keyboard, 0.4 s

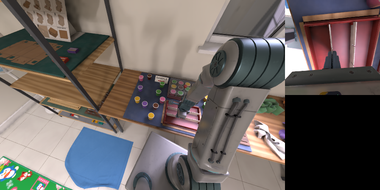R 265 667 298, 0 100 0, 27 0 96, 1. Base. Camera 724, 0 81 59, 100 0 0

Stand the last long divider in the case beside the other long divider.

> f2 z17
